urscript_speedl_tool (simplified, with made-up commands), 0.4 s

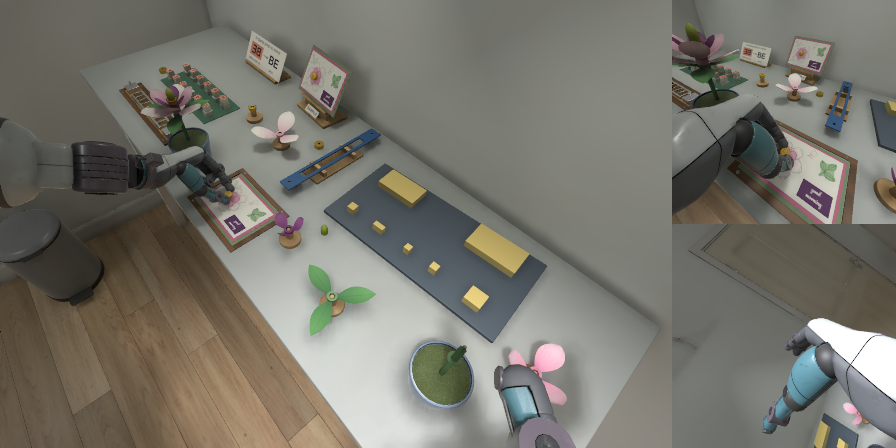R 160 187 12, 31 -7 95, 95 -2 -31, 119, tips 21 -14 152, 30 130 154, 6 130 155. L -250 591 543, 57 82 -4, -5 -1 -100, 4, tips 21 -40 153, 24 -75 154, 9 -55 86. Camera 1473, 1 79 61, 100 -1 0

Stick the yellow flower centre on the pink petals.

right: speedl(in_tool([0.000, 0.000, 0.000, 0.00, 0.00, 0.00]), a=5)
right: rq_move(0)
right: set_thumb([0.000, 0.000, 0.000])
right: set_index([0.000, 0.000, 0.000])
right: set_middle([0.000, 0.000, 0.000])
left: speedl(in_tool([0.000, 0.000, 0.000, 0.00, 0.00, 0.00]), a=5)
left: rq_move(243)
left: set_thumb([0.000, 0.008, 0.003])
left: set_index([0.000, -0.008, 0.001])
left: set_middle([0.000, 0.000, 0.000])
